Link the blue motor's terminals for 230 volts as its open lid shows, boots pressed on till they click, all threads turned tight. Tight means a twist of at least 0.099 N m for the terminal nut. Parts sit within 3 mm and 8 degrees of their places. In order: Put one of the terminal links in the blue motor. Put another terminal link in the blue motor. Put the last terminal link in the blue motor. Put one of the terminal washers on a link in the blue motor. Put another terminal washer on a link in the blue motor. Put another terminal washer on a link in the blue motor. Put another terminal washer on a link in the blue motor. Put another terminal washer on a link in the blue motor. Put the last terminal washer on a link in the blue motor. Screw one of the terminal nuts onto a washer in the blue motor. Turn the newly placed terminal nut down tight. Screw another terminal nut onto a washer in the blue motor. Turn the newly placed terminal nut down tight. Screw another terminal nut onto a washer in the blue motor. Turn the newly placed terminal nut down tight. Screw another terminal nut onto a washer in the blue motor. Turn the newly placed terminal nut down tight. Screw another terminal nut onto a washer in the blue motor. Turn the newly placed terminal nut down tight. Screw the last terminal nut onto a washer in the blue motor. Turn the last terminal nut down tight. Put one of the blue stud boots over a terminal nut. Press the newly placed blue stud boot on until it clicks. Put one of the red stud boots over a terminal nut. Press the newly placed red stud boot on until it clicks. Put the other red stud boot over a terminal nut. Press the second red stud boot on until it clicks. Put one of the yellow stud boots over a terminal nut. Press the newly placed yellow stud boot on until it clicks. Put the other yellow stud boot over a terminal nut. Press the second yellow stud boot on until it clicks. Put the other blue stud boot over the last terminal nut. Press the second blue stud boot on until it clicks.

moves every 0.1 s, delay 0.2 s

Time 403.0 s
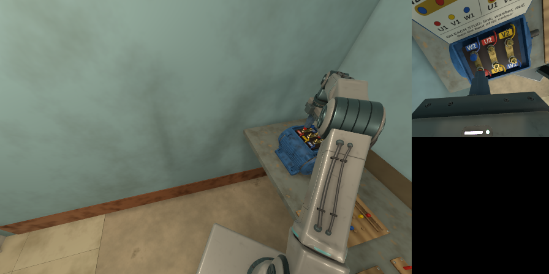C546 R622627395501600501498501400000e579555320

R500497500500500500500
hold
hold
R500501500
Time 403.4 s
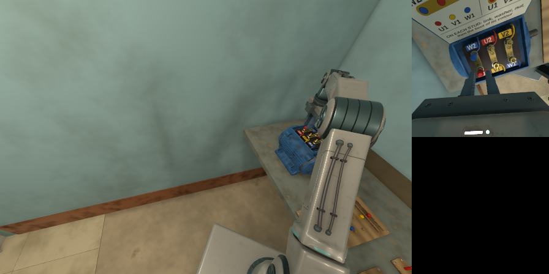C546 R622626395501600501498501400021e579554319

R500504500
R500508500
R500509500
R500507500
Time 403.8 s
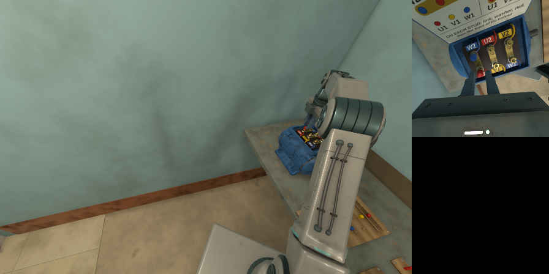C546 R622628395501600501498501400021e579555320

R500503500
hold
hold
R500500500500500500479
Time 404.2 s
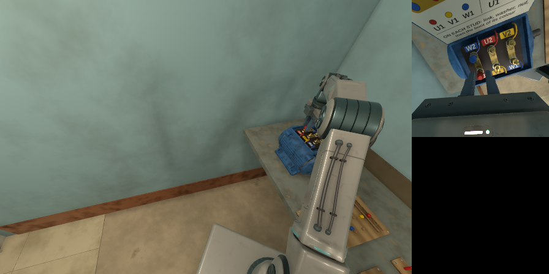C546 R622630395501600501498501400021e579555320

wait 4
R500498500
R500497500
hold
hold
R500500499
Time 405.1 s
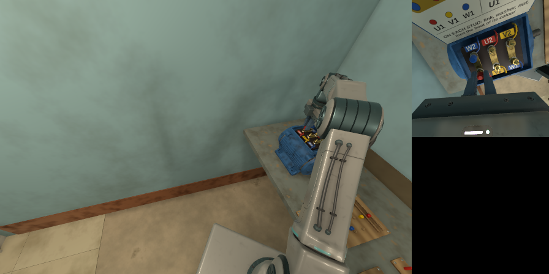C546 R622630395501600500498500400013e579555320

hold
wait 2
R500500500499500500510
R500500500500500500508
R500500500500500500500
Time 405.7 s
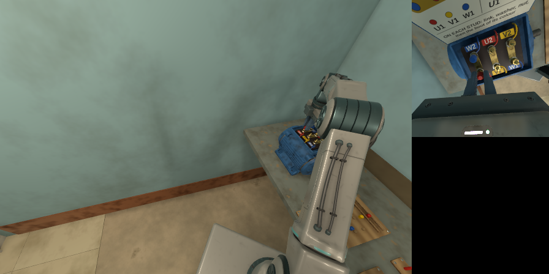C546 R622630395501600501498501400015e579555320

hold
hold
hold
R500491499
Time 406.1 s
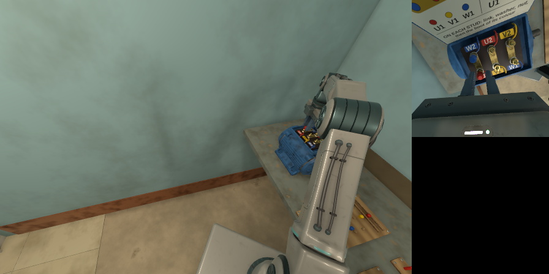C546 R622630395501600500498500400021e579555320

R502482496
R509474486
R517473475
R524475463500499500500
R529481456
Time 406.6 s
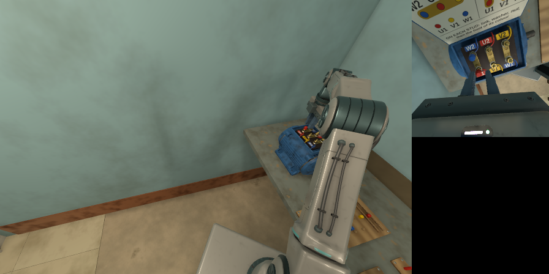C546 R624622391501600500498500400021e579550315

R531489452500498501500
R532498451
R532507451500498500500
R531513452500498500500
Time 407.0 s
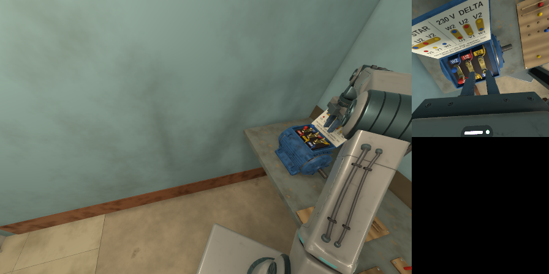C546 R636616374500600501500501400021e583542304

R530518454499497500500
R529522455499497500500
R528527456500497500500
R528529457500497500500
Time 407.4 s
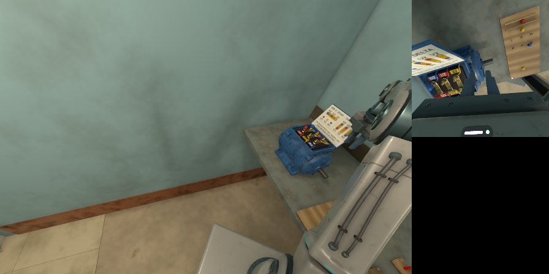C546 R650623352500600500504500400021e587538296

R527532458500497500500
R526535460500497500500
R524537462500497500500
R524539463500497500500
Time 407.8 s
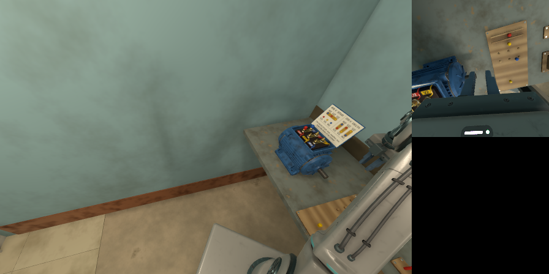C546 R660634337500600501508501400021e595540292

R523541465
R521543467500498500500
R519545470500498500500
R517547474500498499500
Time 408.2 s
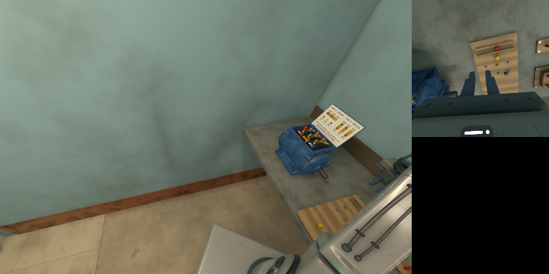C546 R670651322500600501512501401021e605546289

R514544480500498499500
R509539485
R505529492500499500500
R502520497
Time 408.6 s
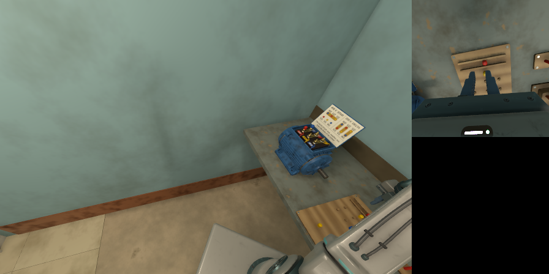C546 R677669312500600501515501401021e615555288

R501509499
R500503499
hold
hold
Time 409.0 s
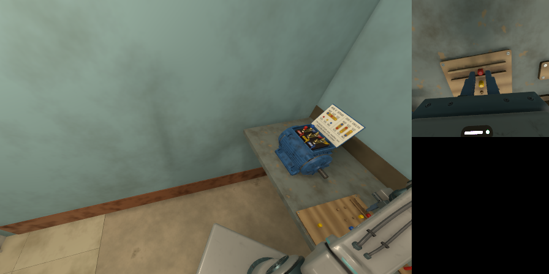C546 R678676310500600501515501401021e617558288

R500505501
R500510501
R500511501
R500508500
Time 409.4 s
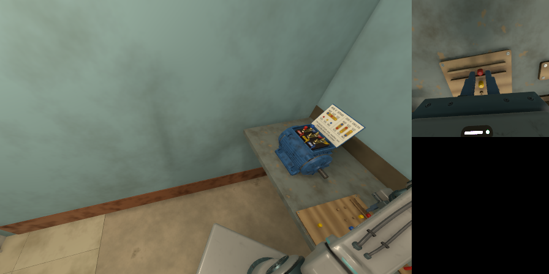C546 R678678311500600501515501401021e618560289

R500504499
hold
hold
R500501500499500500479
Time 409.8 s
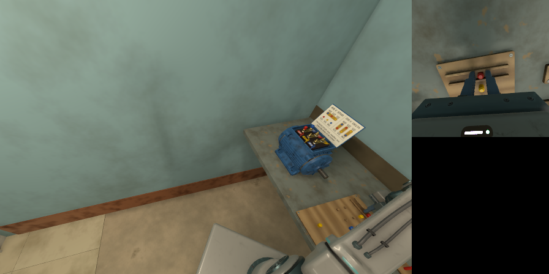C546 R678681311500600501515501401021e619561289

hold
hold
hold
hold
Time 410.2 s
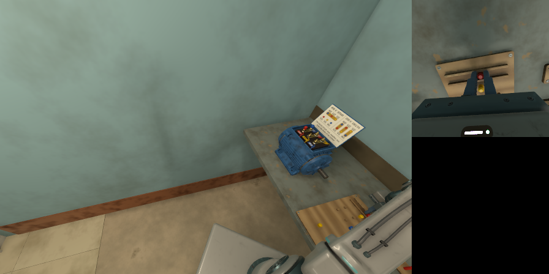C546 R678681311500600500515500401013e619561289

hold
R499493501
R499484501
R499469503
R497459506
R495450511
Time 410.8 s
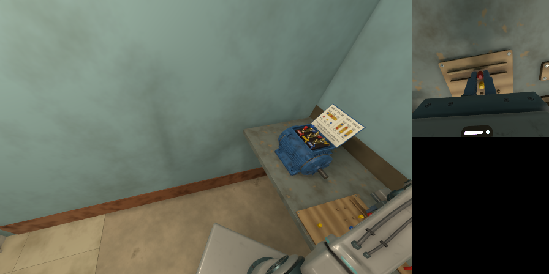C546 R678674311500600500515500401013e616557289

R492447514
R490446519
R487448523
R485451527
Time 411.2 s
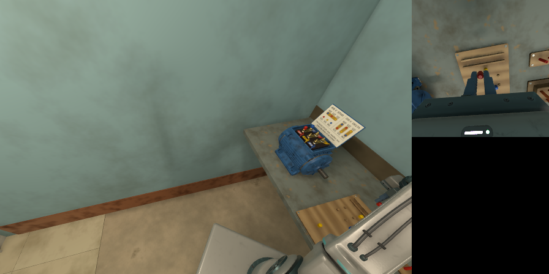C546 R675653317500600500515500401013e607547288

R483453530
R481456534
R480459537
R479463539
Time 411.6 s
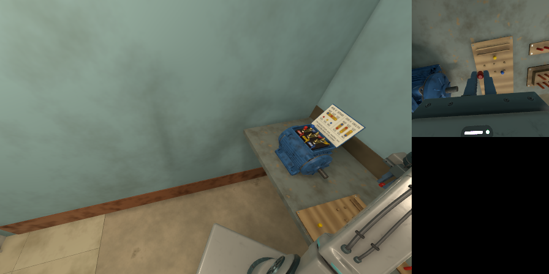C546 R667633329500600500515500401013e597540289

R478466541
R476470543
R474474545
R473479547
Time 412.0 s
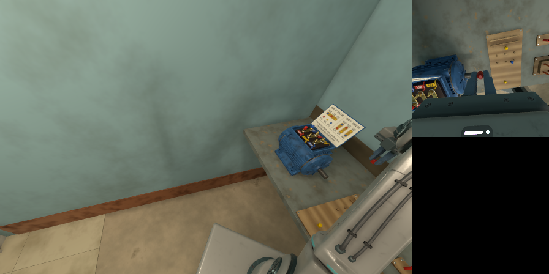C546 R657618348500600500515500401013e591539294

R473483548
R473490549
R473497550
R473508549
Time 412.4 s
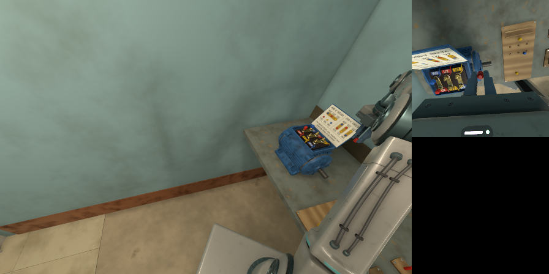C546 R645612367500600500515500401013e587542302

R474517546501500499500
R479524536
R485527526
R492524516500500500500
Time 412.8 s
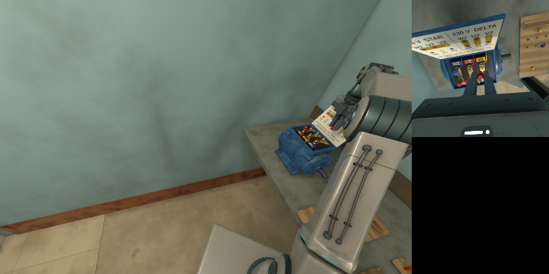C546 R636619384501600500515500401013e585550312

R495518509
R498509504
hold
hold
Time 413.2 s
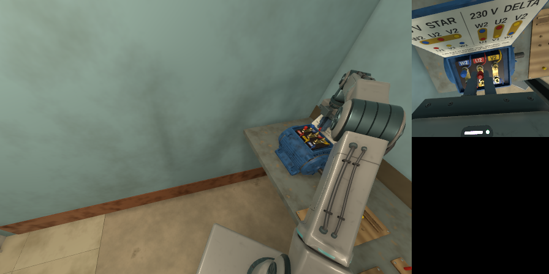C546 R634625388501600500515500401013e585554316

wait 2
R500502500
R500504500
R500505500
R500505500
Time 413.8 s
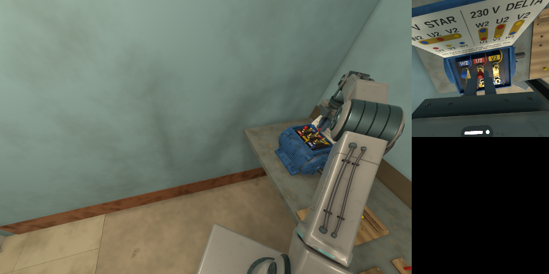C546 R634626388501600500515500401013e585554316

R500505500
R500505500
R500504500
R500504500
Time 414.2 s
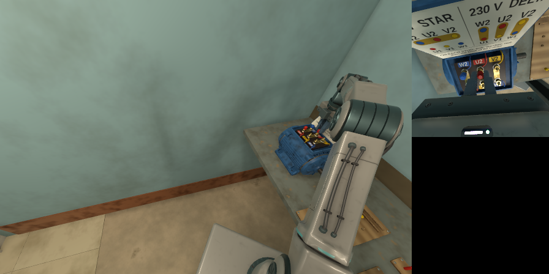C546 R634628388501600500515500401013e585555316

hold
hold
hold
R500500500500500500510
R500500500500500500507
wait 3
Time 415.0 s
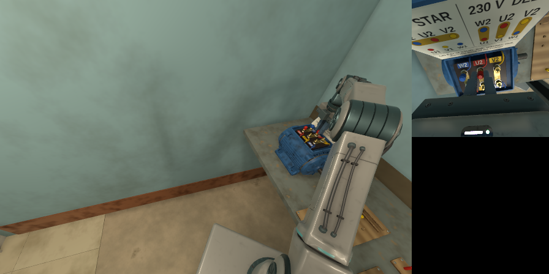C546 R634629388501600500515500401013e585555317

hold
R500498499
R500494499
R500491500
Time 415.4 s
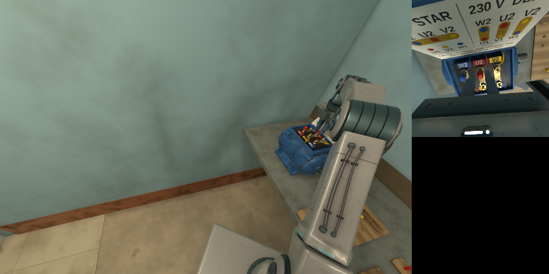C546 R634629388501600500515500401020e585555316

R500492500
R500495500
hold
R500499500
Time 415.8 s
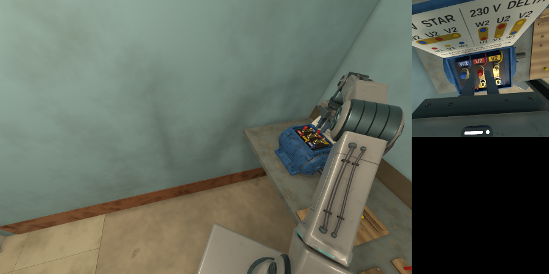C546 R634626388501600500515500401020e585554316

R500500500500500500480
hold
hold
hold
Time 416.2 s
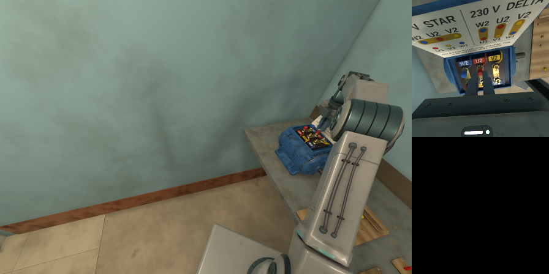C546 R634626388501600500515500401000e585554316

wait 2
R500504500
R500509500
R500512500
R500512500
R500516500
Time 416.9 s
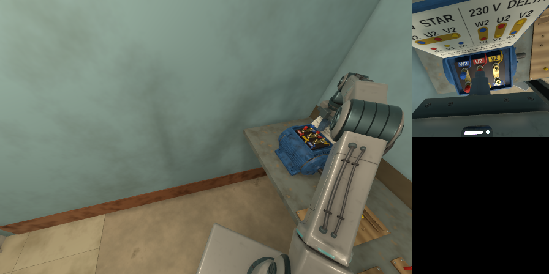C546 R634627388501600500515500401000e585554316

R500520500
R500521500
hold
hold
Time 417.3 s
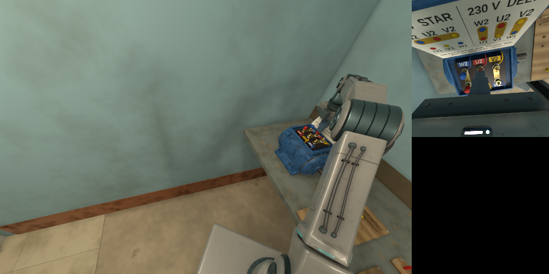C546 R634627389502600502515501401000e585554317

R500514500
R500508500
R500502500
R500498500499500501521
R500497500
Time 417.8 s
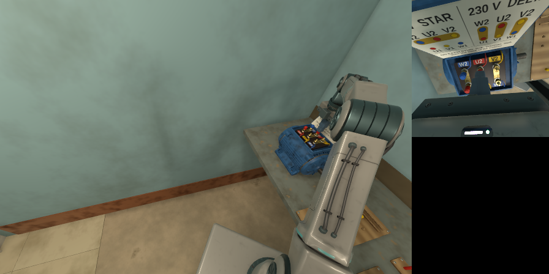C546 R634627388501600500515500401000e585554316

R500497500
hold
R500500500
R500504500
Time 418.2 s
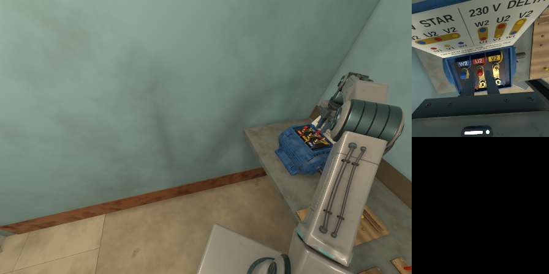C546 R634626388500600500515500401021e585554316

R500508500
R500509500
R500507500
R500504500
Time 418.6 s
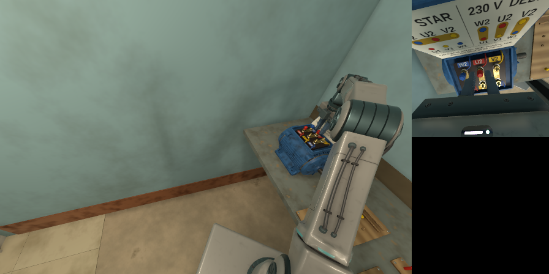C546 R634629388500600500515500401021e585555316

hold
hold
R500499500500500500479
hold
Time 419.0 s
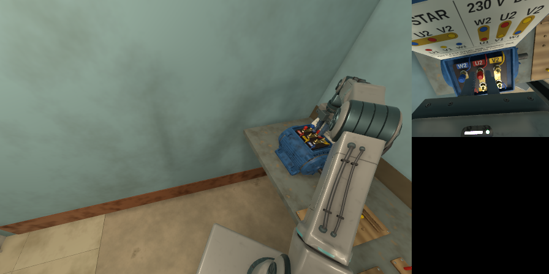C546 R634630388500600500515500401021e585555317

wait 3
R500498500
R500497500
hold
hold
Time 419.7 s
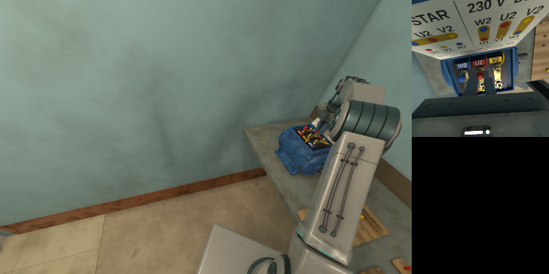C546 R634630388500600499515499401013e585555317

R500500500
hold
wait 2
R500500500500500500510
R500500500500500500508
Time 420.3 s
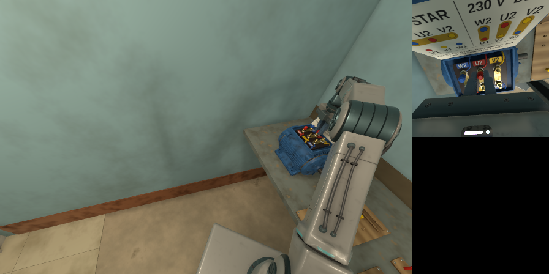C546 R634630388500600500515500401013e585555317

hold
R500500499
hold
hold
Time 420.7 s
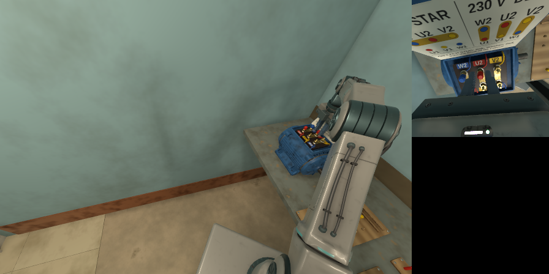C546 R634630388500600500515500401021e585555317

hold
R500492500
R502483496501500500500
R508479483
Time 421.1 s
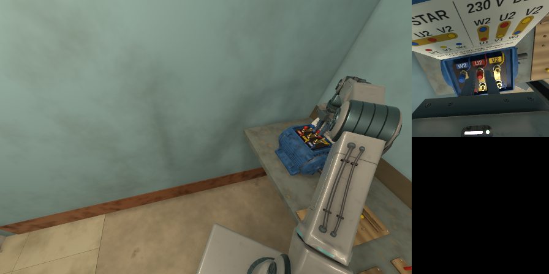C546 R634629388500600500515500401021e585555317

R514481468
R519485457
R522490450
R523497447
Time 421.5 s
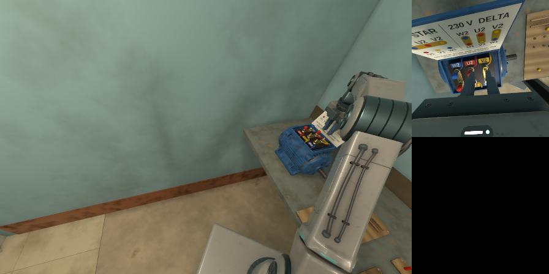C546 R639621377501600501515501401021e585547309

R523502447
R523508448
R523513449
R522518449
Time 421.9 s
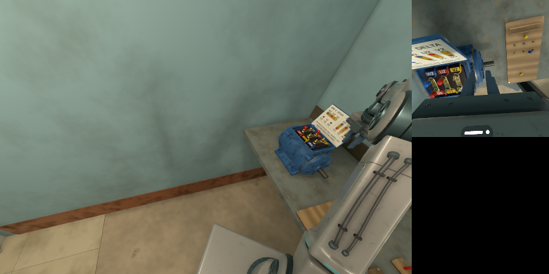C546 R648622355501600501515501401021e587539297

R521522451
R520527453
R520531456
R519535458
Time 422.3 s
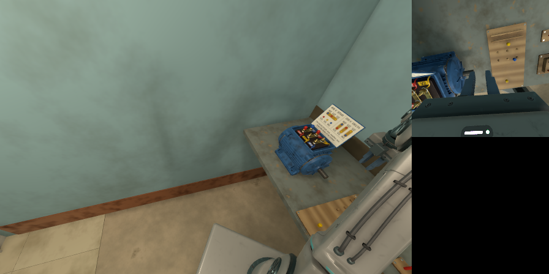C546 R657631335500600501515501401021e591536290

R517538461499499500500
R515543465
R513546470500500500500
R511550475
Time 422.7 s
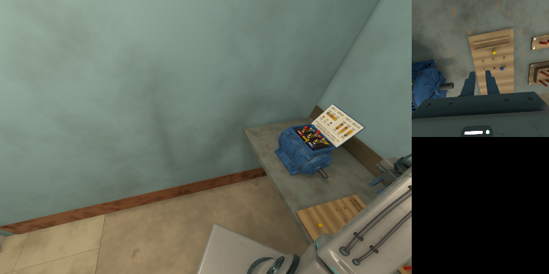C546 R665646319500600500516500401021e599540287

R508551480
R505547487
R503540492
R501529496
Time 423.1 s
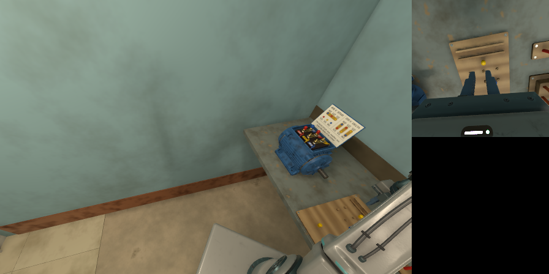C546 R668667310500600500516500401021e608548288

R500520498
R500510500
hold
hold
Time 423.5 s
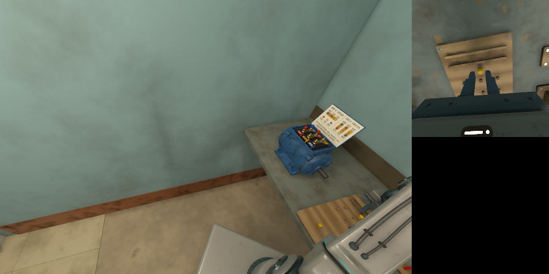C546 R669676309500600500516500401021e613553289

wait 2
R500506500
R500512500
R500514500
R500511500
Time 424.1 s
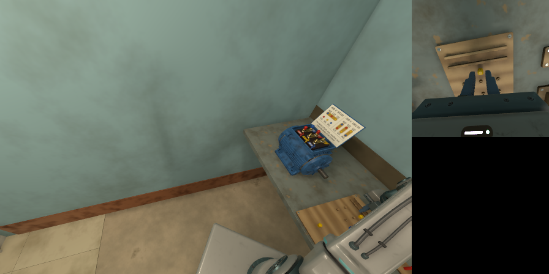C546 R669678309500600500516500401021e614555289

R500506500
hold
hold
R500500500500500500479
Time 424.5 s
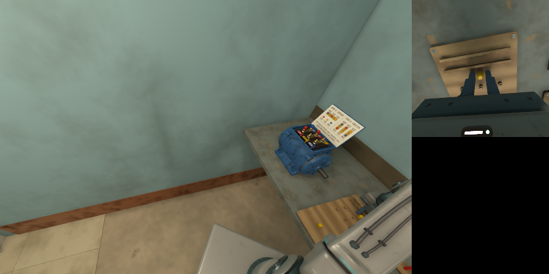C546 R669682309500600500516500401021e615557290

hold
hold
hold
hold
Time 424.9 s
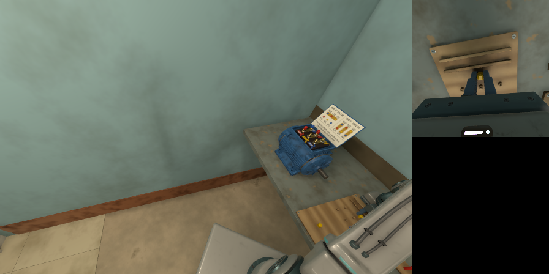C546 R669682309500600500516500401013e615557290

hold
R500493500
R499484502
R496471507
R493462512
R489455518
